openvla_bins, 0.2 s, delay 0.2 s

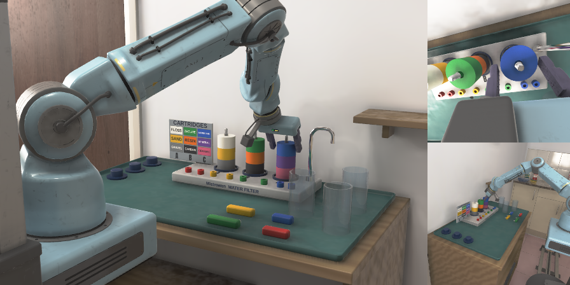R 160 5 1447, 25 75 61, 86 11 -50, 61. Base. Camera 445, 0 -98 -22

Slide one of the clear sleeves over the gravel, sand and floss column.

121 126 94 127 128 130 255 128 128 128
